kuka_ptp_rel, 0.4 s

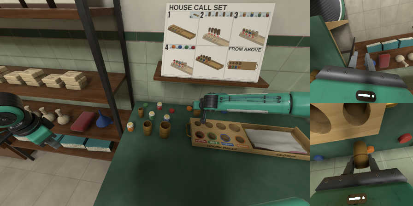R joints 99 59 -121 108 43 -54 85, 664 -370 890, 63 -15 -77, 23 97 1, 41. L joints 111 76 -107 132 90 -84 19, 439 339 1000, 13 -1 -99, 59 81 7, 24. Torso joints 614. Base. Head -8 40. Camera 139 -12 1415, 76 -11 -64, -14 -99 0

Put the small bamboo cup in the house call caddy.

R: PTP_REL {A1 2.50, A2 3.51, A3 0.70, A4 4.58, A5 1.35, A6 -2.71, A7 -1.81}
R: GRIP(38.0)
